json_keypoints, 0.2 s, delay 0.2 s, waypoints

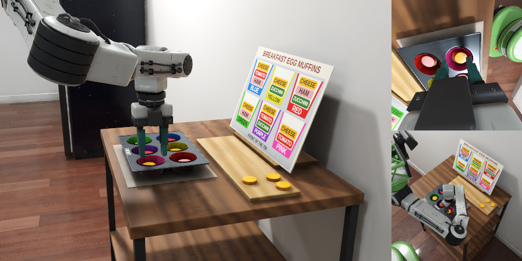R 606 -21 61, 0 0 -100, -96 -28 0, 44. Base. Camera 699 -1043 442, 1 95 -31, 100 -1 0
{"arm": {"points": [606.2, -20.2, 180.8, 636.9, -11.7, 60.7, 575.1, -29.4, 60.8]}, "base": [0.0, 0.0, 0.000]}

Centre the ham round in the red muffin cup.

{"arm": {"points": [665.6, -5.4, 186.8, 675.7, -3.2, 66.8, 656.3, -8.7, 66.7]}, "base": [-0.1, -0.4, 0.000]}
